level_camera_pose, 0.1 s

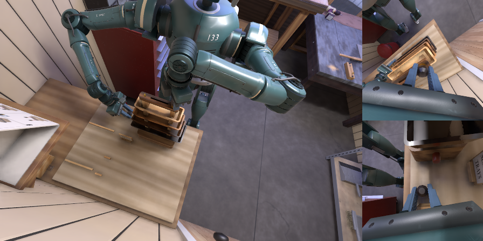R -176 793 402, 52 85 -8, -15 0 -99, 26. L 37 479 293, 0 100 0, 36 1 -93, 26. Base. Camera 828, 11 90 43, 99 -12 0
R456698350552585492485500401026 L509620323500600500536501407026 B500500500

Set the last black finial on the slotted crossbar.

R456698351552585492485500401000 L509620323500600500538501407041
